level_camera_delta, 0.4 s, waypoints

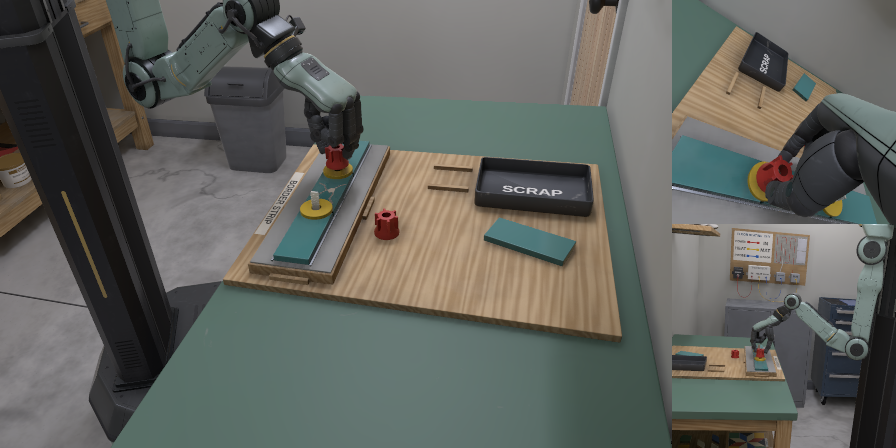R -35 462 891, 0 100 0, 84 0 -54, 13, tips 19 34 149, 20 79 151, 8 52 90, -13 49 80. Camera 555, -4 57 82, 100 7 0

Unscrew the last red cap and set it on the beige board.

R501500500500499500487t502521493i503477492m500500496r500500496
